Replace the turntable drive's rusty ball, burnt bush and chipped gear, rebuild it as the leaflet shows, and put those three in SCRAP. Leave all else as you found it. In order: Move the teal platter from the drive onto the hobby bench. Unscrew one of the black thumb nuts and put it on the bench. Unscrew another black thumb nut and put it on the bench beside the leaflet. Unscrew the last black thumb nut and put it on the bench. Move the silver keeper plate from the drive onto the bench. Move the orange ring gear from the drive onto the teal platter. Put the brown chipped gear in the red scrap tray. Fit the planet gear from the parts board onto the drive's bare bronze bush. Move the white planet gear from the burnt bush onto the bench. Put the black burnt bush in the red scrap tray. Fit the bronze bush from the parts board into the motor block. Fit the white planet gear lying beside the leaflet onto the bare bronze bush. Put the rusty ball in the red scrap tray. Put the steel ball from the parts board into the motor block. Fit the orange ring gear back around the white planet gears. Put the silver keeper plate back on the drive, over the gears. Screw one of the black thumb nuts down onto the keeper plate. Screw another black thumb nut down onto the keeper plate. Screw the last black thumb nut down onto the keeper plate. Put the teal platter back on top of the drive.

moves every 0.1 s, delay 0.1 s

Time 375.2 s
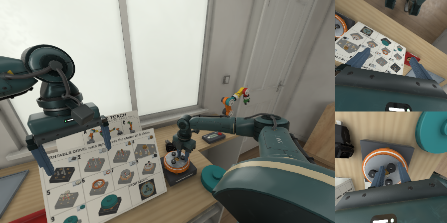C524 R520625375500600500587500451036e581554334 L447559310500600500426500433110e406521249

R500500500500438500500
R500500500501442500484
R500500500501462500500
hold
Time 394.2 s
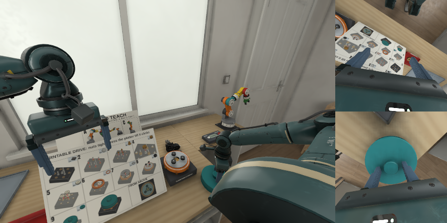C524 R560636357500600500524500597054e603540312 L447559310500600500426500433110e406521249

R500501500
hold
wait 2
R500499500500500500492
R500494500
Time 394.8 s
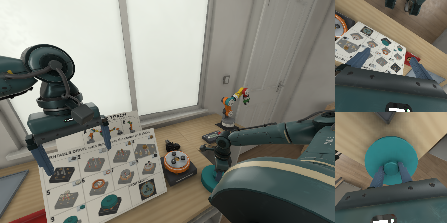C524 R560636357500600500524500597039e603540312 L447559310500600500426500433110e406521249

R500486500
R499472501
R497458501500498500500
R488446505500490500500
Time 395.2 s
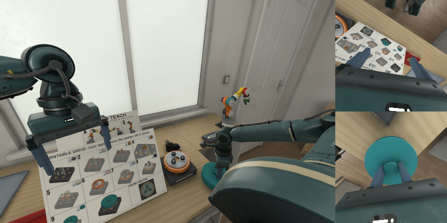C524 R560626358500600500523500597039e605537308 L447559310500600500426500433110e406521249

R476443508500480500500e500505501
R459454514500467500500
R446470519500457500500
R439486522499450500500
